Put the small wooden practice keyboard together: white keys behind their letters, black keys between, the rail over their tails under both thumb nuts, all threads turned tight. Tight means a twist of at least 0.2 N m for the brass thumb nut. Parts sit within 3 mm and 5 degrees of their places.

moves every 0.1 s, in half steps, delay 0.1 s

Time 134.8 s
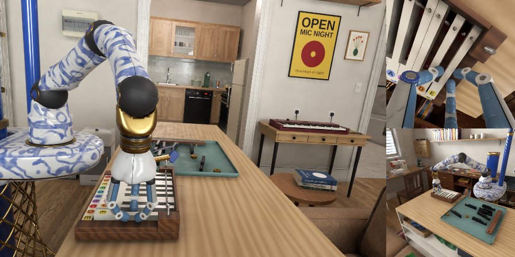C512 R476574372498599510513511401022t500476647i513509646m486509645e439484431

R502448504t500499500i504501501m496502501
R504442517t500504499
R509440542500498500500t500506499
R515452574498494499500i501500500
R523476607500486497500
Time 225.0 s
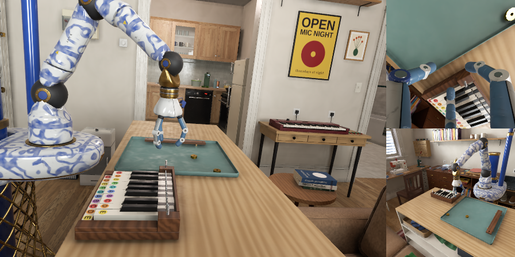C512 R484557457499600506556506417061t500462646i533519646m467519646e417454471

R505502631498472499500
R505502631498472499500
R505502631497472497500
R504502633498472499500
R505502631498472499500
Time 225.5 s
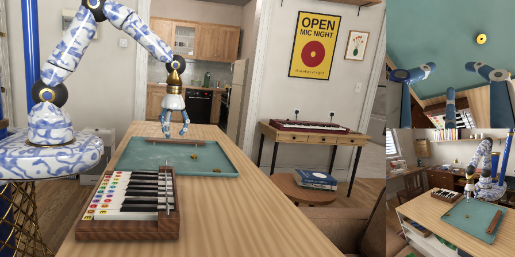C512 R485557492500600503575502434061t500462646i533519646m467519646e415454482

R507502633498472499500
R505502631498476499500
R505504631498480499500
R504508627498484499500
R505514620500490500500
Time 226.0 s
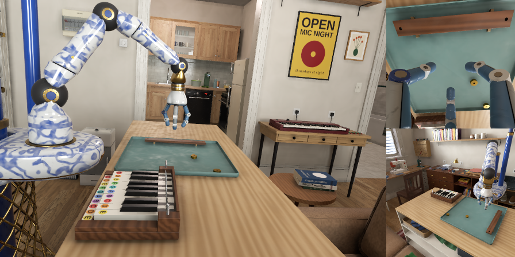C512 R486557527500600500588500453061t500462646i533519646m467519646e420460495

R503534592
R503554561501498498500
R501556530
R501546511
R500528500
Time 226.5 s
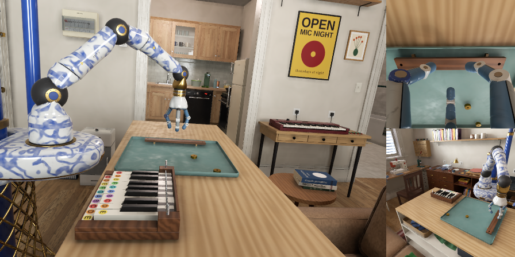C512 R486566548500600499590500457061t500462646i533519646m467519646e425470507

hold
hold
hold
R502524501
R502544501503498500500
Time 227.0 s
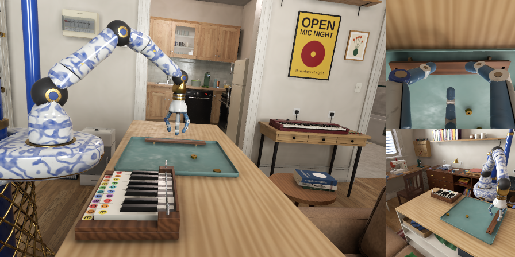C512 R486569548500600499590500457061t500462646i533519646m467519646e426471508

R502548501
R500538500
R500526500
R500518500t500503500i498499500m502499500
R500512500t500502500
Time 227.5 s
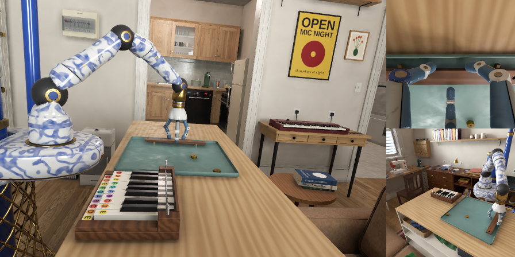C512 R486579549500600501591500458061t500462646i533519646m467519646e429474509

R498508499t500504499i495497499m505497499
R498506499t500501500i499500500m500499500
Rt500504499i496498499m504498499
R500502500t500500501i500500501m500500501
Rt500502500i497498500m503498500
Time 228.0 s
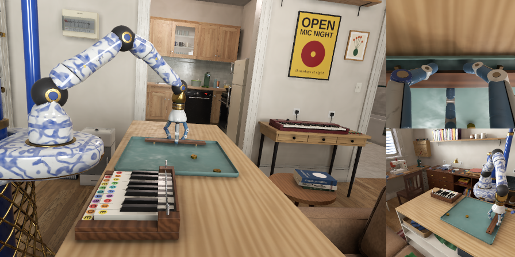C512 R486581549500600501591500458054t500465646i530517646m470517646e430475510

Rt500502499i496498499m504498499
Rt500504499i495497499m505497499
R500500500m505497499
hold
R500498500i497500500m505497499
R500498500
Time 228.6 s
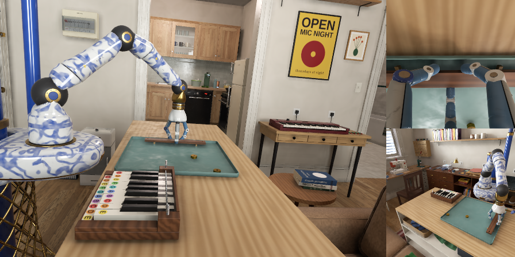C512 R486580549500600501591500458048t500468646i527514646m471516646e430475510

R500496500
R500492500
R500480500i497501499
R500470500
R500458500
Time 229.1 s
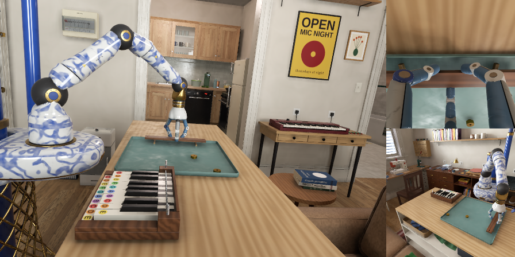C512 R486577549500600501591500458047t500468646i527515646m471516647e429474509

R500456500
R500472500t500502500i497499500
hold
hold
R498502499
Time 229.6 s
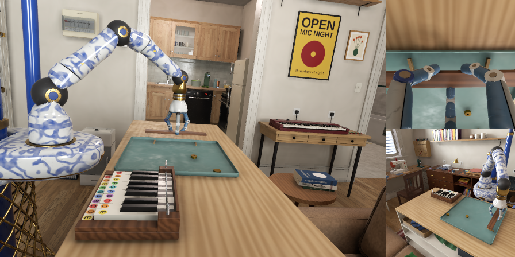C512 R486570549500600501591500458047t500469646i527514646m471516647e426471507

R498498499i497500499
R500482500
R501464496
R501444480
R501436459500502500500
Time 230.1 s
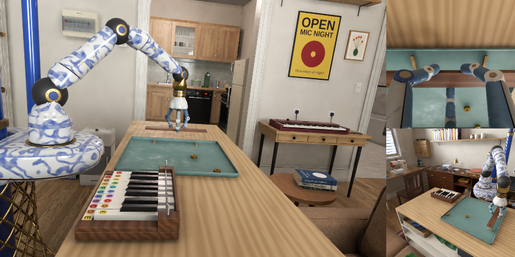C512 R486564548500600501591500458047t500469646i526514646m471516647e425469506

R502452430500508500500
R502476406499512502500
R504494395499520502500
R503500392499526502500
R505502390499534502500i497501499
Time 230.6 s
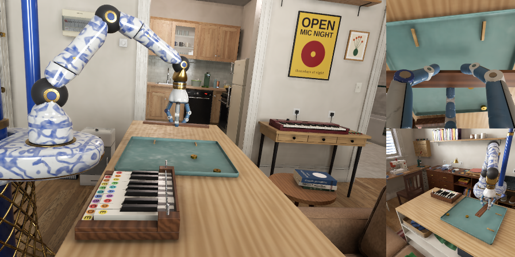C512 R487555527500600501585500448047t500469646i526514646m471516647e420461496

R503502392499538502500
R503502392499540502500
R503502392497542500500
R503502392497542500500
R504502395500540500500
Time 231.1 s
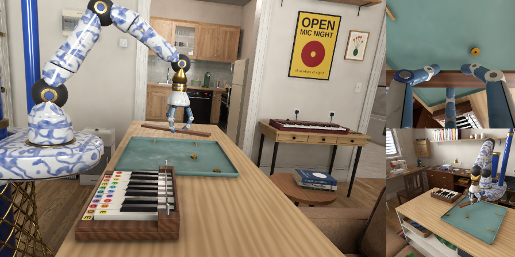C512 R489555498500600500562500421047t500469646i526514646m471516647e418456486

R505500393500540500500
R503502392499542502500
R502502393497542500500
R503502392497542500500
R503500392498540499500
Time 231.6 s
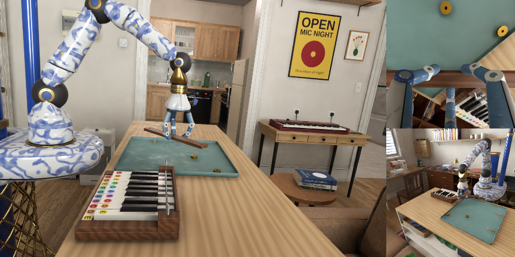C512 R490555469500600500528500404047t500469646i526515646m471516647e418455479

R503502392500540500500
R503502392499542502500i498499499
R505502393497542500500
R504502395498540499500
R502502391498540499500i497500500
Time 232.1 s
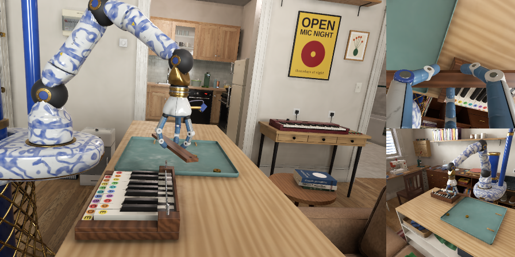C512 R491555441500600500490500400047t500469646i526514645m471516647e424458472

R503502392497536500500
R505502393497532500500i497501500
R504502395498524499500
R503502399498516499500
R503502420498508499500
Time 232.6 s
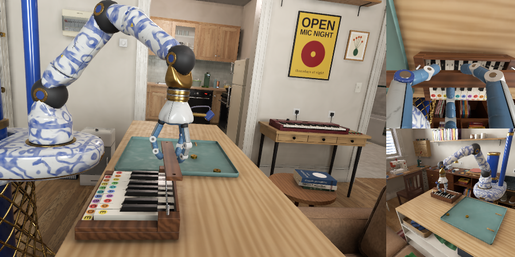C512 R493555413499600500463499407047t500469646i526514646m471516647e432465461

R502502446
R501502474
R499500492
hold
hold
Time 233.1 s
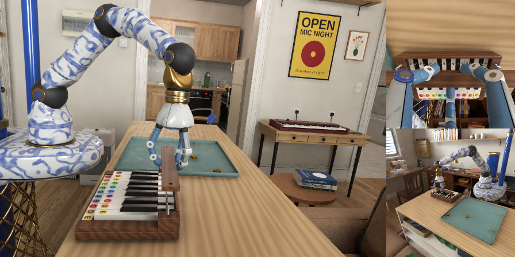C512 R493555403500600499461499408047t500469646i526514646m471516647e435469455

R499514502501502498500
R498526506
R497532503501500498500
R499532502
R500526500
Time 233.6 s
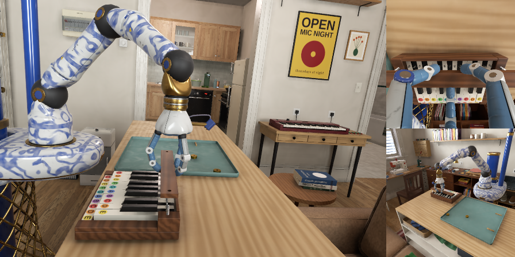C512 R493560403501600500460500408047t500469646i526514646m471516647e436469455

R500520500
R499516502
R499512502
R499508502
R497506500
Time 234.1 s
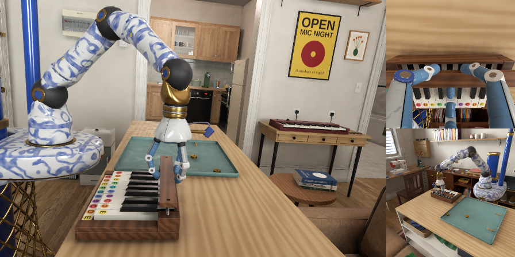C512 R493564403501600500460500408047t500469646i526514646m471516647e437470454

hold
R498504499
R501504498
R504504501
hold
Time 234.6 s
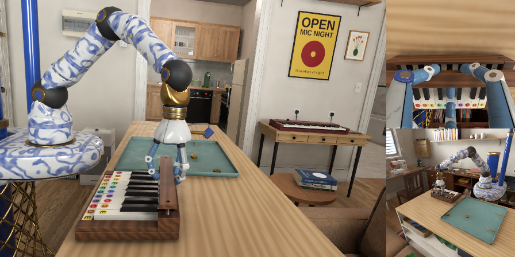C512 R493565403501600500460501408047t500469646i526514646m471517647e437471454

hold
R499504502i497501499
R497506500m504496498
hold
hold
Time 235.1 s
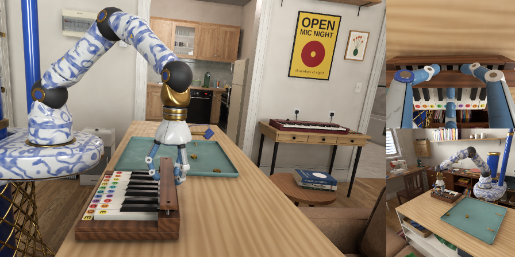C512 R493566403501600500460500408047t500469646i526514646m471517647e438471454

Rm505496499
hold
R500502500
R500508500
R500516500
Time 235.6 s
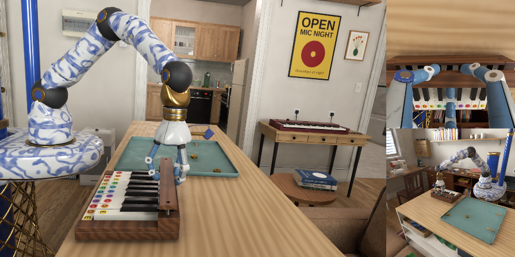C512 R493566403501600500460500408047t500469646i526514646m471516647e438471454

R500518500i498499500m505497499
R500514500
R500510500
Rm505497498
R499504502t500499500i500502500m503498499
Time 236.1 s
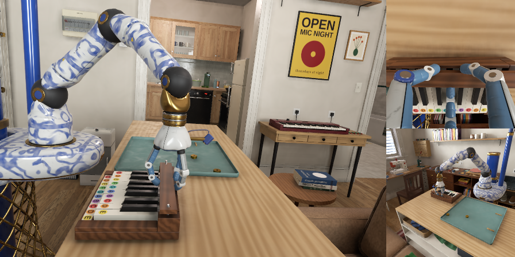C512 R493569403501600500460500408046t500469646i526513646m471516647e439472453

Rt500496500i503504500m500501499
Rt500494501i506505501m497502500
R500502500
Rm497501500
Rt500499500
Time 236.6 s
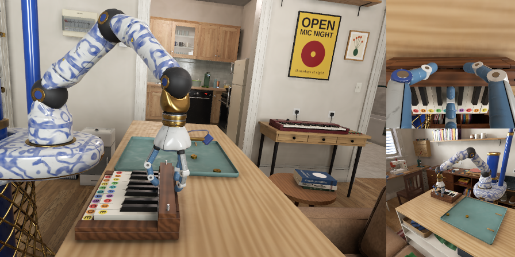C512 R493569403501600500460500408056t500464647i531518647m469518647e439472454

Rm499500500
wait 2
R502486501t500506500i494497500m505498500
R500468506t500511500i491495500m510495500
R504452522500498500500t500503499i496498499m504498499
R507448543500492500500t500504499i494496498m506496499
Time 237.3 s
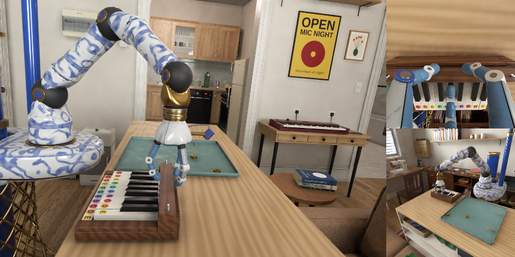C512 R493564404501600500460500408045t500470647i526515647m473516647e438471454

R513462577500474500500t500503500i497498500m502498500
R518482605502452501500t500503500i497499500m502499500
R522496619500428503500t500503499i496498499m503498499
R521500619499410502500t500501500i499500500m500500501
R520502618500402500500t500503499i496498499m504498499
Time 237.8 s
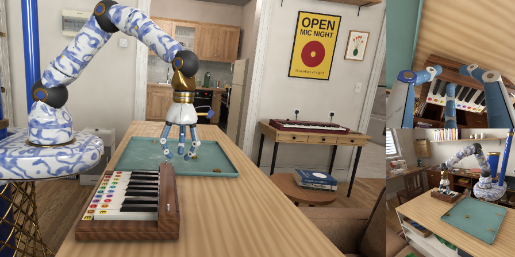C512 R497557428500600500501500400036t500474646i522513646m477513646e432464464

R520502618502400501500t500500501i501500501m500500501
R522504619502400501500t500501500i498499500m503499499
R523502620502400501500t500499501i502501501m499500501
R522502619500400500500
R522502619500402500500
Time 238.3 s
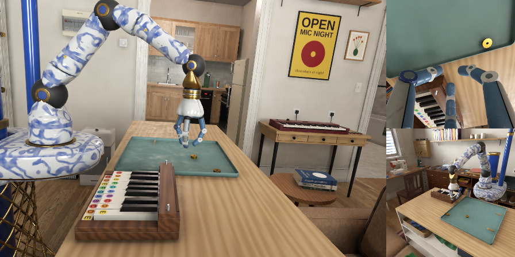C512 R502557460500600500581500441034t500474646i521512646m478513646e429461471

R522502619502404501500
R522504619502410501500
R518516611502434501500
R517530597501460498500
R510546564501482498500e519522533
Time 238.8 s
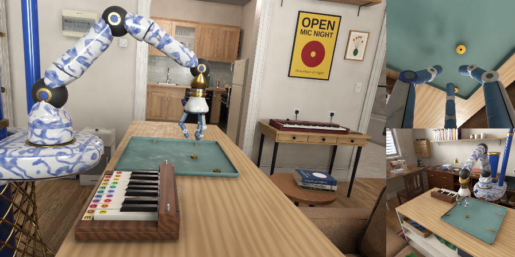C512 R507559491499600500599501512036t500474647i522513647m477513647e433465478

R507556535
R502554513
R500544503
R498526499
hold
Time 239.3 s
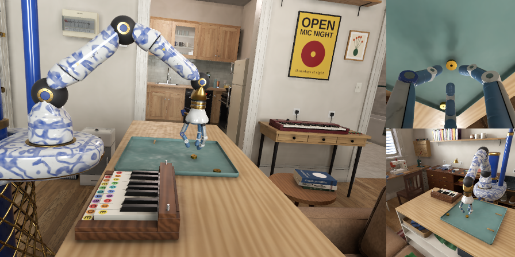C512 R508571498499600500599500516036t500474647i522513647m477513647e438471483

hold
hold
R502522501
R505542504498498499500
R503548503
R502538501500500500500
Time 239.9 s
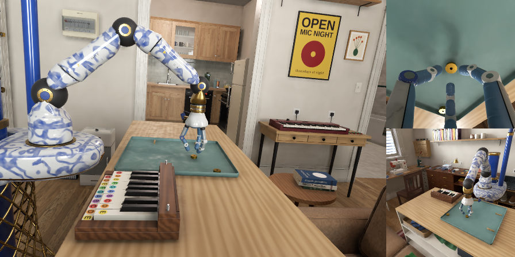C512 R509576498500600500599500517036t500474647i522513647m477513647e440473484

R497526500
R500518500
R500510500
R500506500
hold
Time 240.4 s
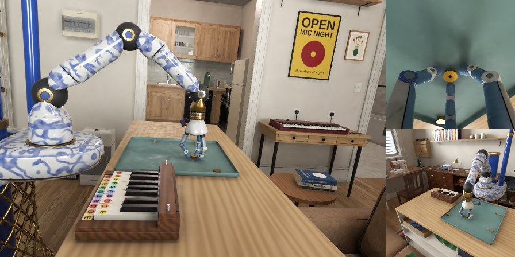C512 R509582498500600500599500517036t500474647i522513647m477513647e442475485

Rt500505500i496497500m505498500
hold
Rt500505500i496497500m505498500
Rt500505500i495498500m505497500
Rt500505500i495498500m505497500
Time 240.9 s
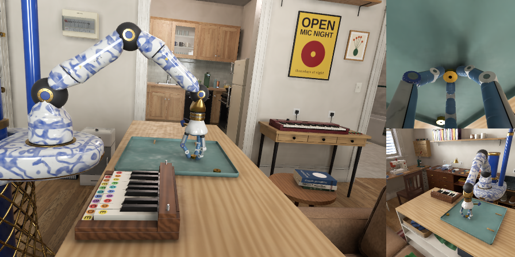C512 R509582498500600500599500517026t500479647i518510647m482511647e442475485

Rt500501500i495497500m505497500
Rt500504498i496497497m505497497
Rt500508496i490494494m510494494
Rt500513494i485492491m515491491
Rt500513494i485492492
R500498500
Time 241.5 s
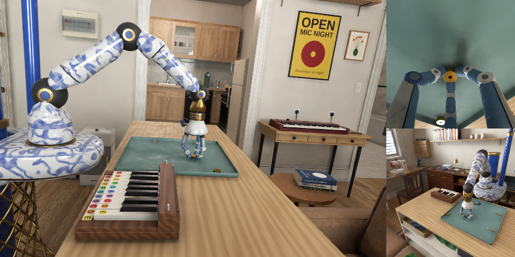C512 R509582498500600500599500517021t500481647i516509646m485509646e442475485

R500492500
R500484500
R500472500i487491493
R500464500
R500458500
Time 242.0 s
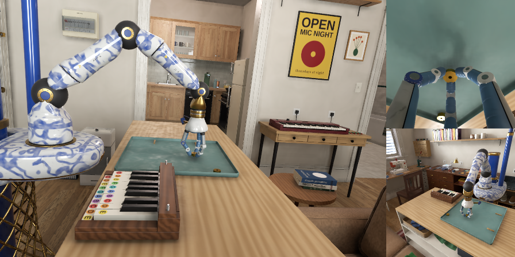C512 R509579498500600500599500517020t500481646i515509646m485509646e441474484

R498466499
R500484500
R500498500
hold
hold
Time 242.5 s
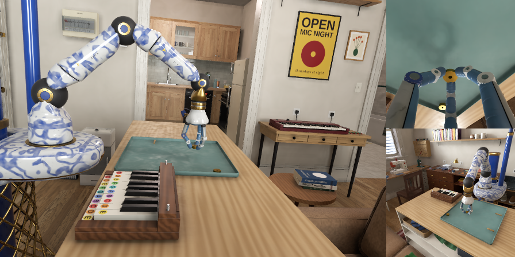C512 R509571498500600500599500517020t500481646i516509646m485509646e438471484

R500484500
R500464497m513490492
R497440485
R496428465500498500500
R492442430499488502500
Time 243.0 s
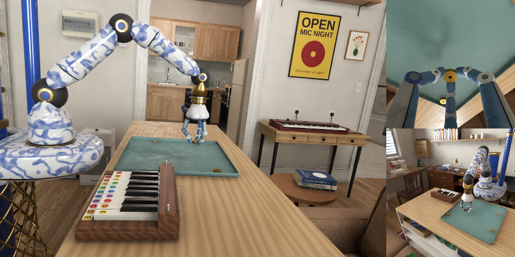C512 R508564497500600500599500517020t500481646i516509646m485509646e436468483

R488468397499474502500
R484490378499456502500
R484498372499440502500
R482502374499428502500
R485504373499424502500
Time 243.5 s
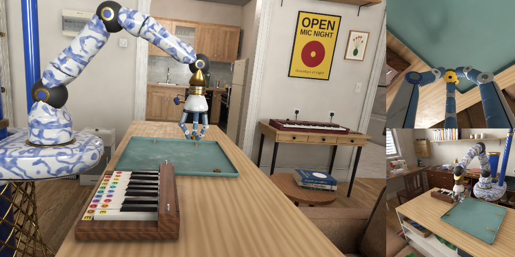C512 R506555471500600500589500546020t500481646i516509646m485509646e430462470

R485502373499422502500
R485502373500422500500
R484502372500420500500
R482502374499422502500
R484502375499422502500
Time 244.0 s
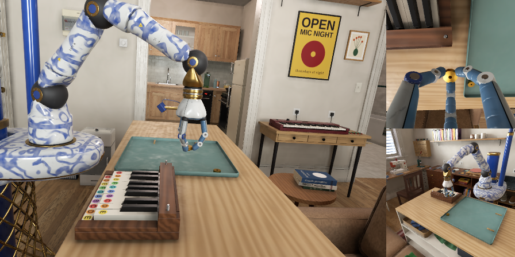C512 R502555437500600501537499593020t500481646i516509646m485509646e428463453

R485502373499420502500
R484502372498420499500
R485502373498422499500i487491493m512489493
R484502372497426500500
R487504375499434502500
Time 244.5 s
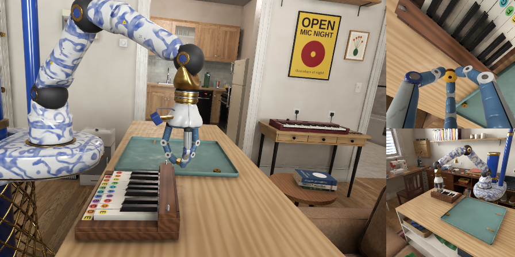C512 R498555403500600501467499594020t500481646i516509646m485509646e427469435

R485504379500450500500
R486506390498468499500
R490510420498484499500
R493514449
R497510476
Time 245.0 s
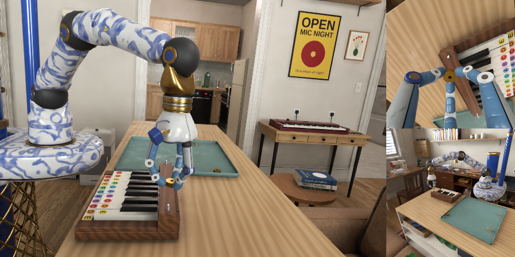C512 R494556374500600501433499574020t500481647i516509646m484508646e428483419

hold
hold
Ri488490493m513490492
hold
R500506500
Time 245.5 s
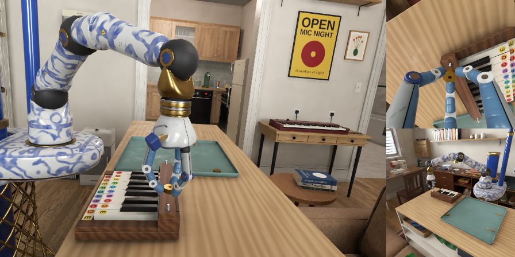C512 R494557371500600500433500574020t500481647i516509646m484508646e428485418

R498512499500498500500
R498514499
R498514499
R500514500
R500514500
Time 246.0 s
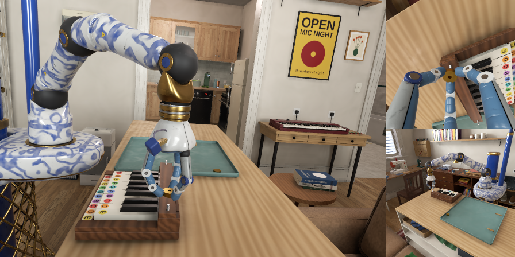C512 R494559371500600500432500573020t500481647i516508646m485508646e428486417

R500512500
R500512500
R500514500
R499514502
R500512503
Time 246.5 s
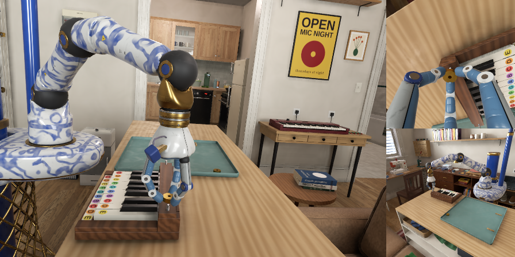C512 R494562370500600500432500574020t500481647i516508646m485508646e429486417

R502508504
R502508504
R500508503
R500510503
R499512502
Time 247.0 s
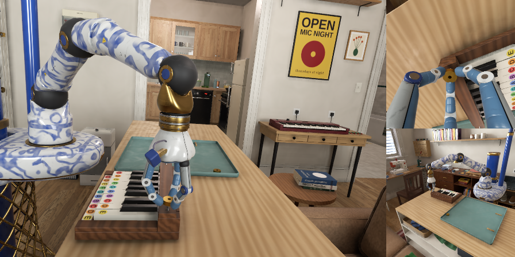C512 R494564371500600500432500574020t500481647i516508646m485508646e429486417

R500510500m511490493
R500510500
R502510501
R502508501
R500502500
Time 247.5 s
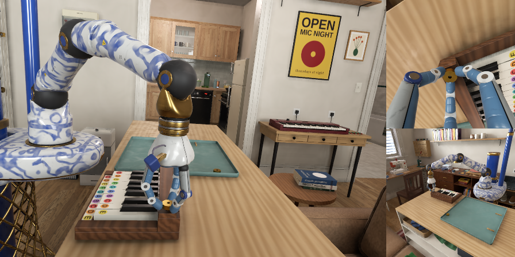C512 R494566371500600500432500574020t500481647i516508646m485508646e429487417

hold
hold
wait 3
R502502501500506500500
R502502501500518500500t500514493i487492493
R502502501500540500500
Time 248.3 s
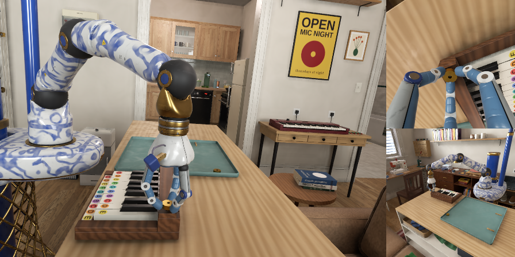C512 R494566371500600500433500575020t500481647i516508646m485508646e429487417

R502502501500572500500m510489494
R502502501500596500500
R500502500500606500500
R500502500498608499500
R500502500498608499500
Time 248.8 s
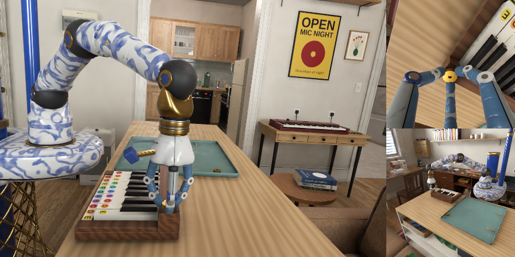C512 R494566371500600500494500600020t500481646i516508646m485508646e431487419

R500502500501608498500
R500502500501610498500
R497502500500608500500
R497502500500606500500
R497502500500608500500
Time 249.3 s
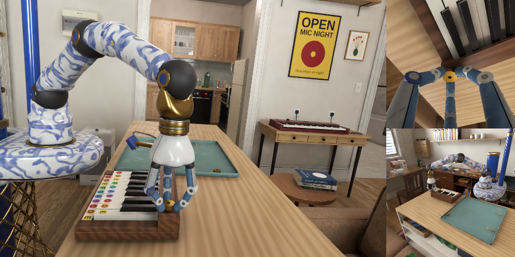C512 R494566371500600500574500567020t500481646i516508646m485508646e434486423

R497502500500608500500
R499504502500608500500
R497502500500608500500
R497502500500608500500
R499502502500608500500
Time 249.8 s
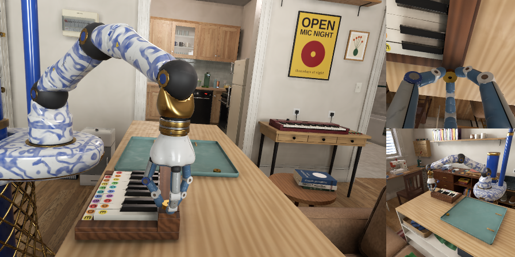C512 R495566371500600500594500466020t500482646i515509646m484509647e438487426

R499502502500608500500
R499502502501608498500
R499502502500608497500
R499502502498608499500
R499502502500608500500i489490493m512489492
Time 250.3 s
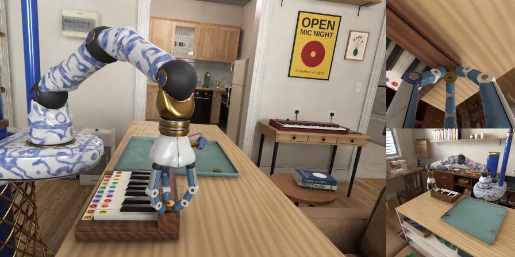C512 R495566371500600500524500403020t500481646i515509646m484509647e440488429

R499502502500608500500
R499502502500606500500
R499502502498608499500
R500502503498608499500
R502502501500608500500
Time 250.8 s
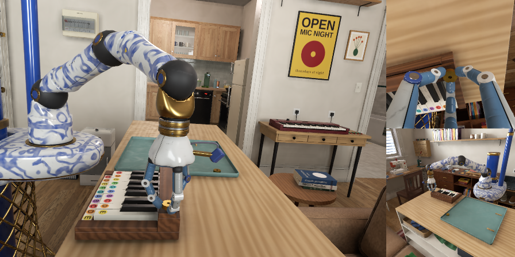C512 R494566371500600500432500427020t500481646i516508646m485509646e444490433

R500502500501608498500
R500502500498608499500
R500502500498606499500
R500502500498608499500
R500502500500592500500t500508497i492495496m507493496
